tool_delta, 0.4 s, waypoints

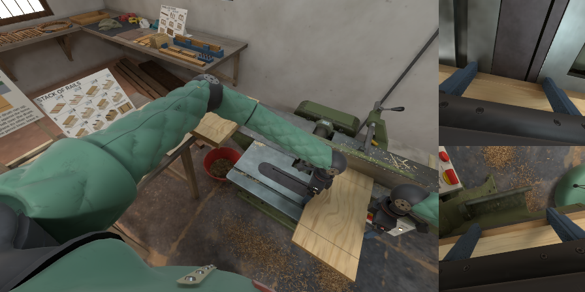R 577 730 238, 1 100 -1, -59 0 -81, 110. L 392 729 373, -1 100 0, 59 1 81, 110. Base. Head 16 49. Camera 1580, 0 75 66, 100 1 0

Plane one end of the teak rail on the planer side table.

R473497499500498500500 L514501500500499500501 B500500500 E499499
